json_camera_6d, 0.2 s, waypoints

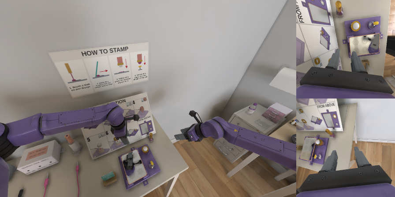R 183 203 626, -50 38 77, 72 -30 62, 54. L -119 220 605, 16 76 63, 13 61 -78, 36. Base. Camera 1463, 0 -78 -62
{"right": {"position": [0.183, 0.203, 0.626], "rotation": [-0.474, -0.871, 0.125, 0.724, -0.305, 0.619], "gripper": 0.054}, "left": {"position": [-0.119, 0.220, 0.605], "rotation": [0.979, -0.202, 0.003, 0.129, 0.613, -0.779], "gripper": 0.036}, "base": [0.000, 0.000, 0.000]}

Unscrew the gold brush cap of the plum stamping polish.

{"right": {"position": [0.147, 0.198, 0.643], "rotation": [-0.539, -0.835, -0.112, 0.474, -0.410, 0.779], "gripper": 0.054}, "left": {"position": [-0.083, 0.213, 0.618], "rotation": [0.970, 0.046, -0.240, -0.218, 0.606, -0.765], "gripper": 0.036}, "base": [0.000, 0.000, -0.001]}
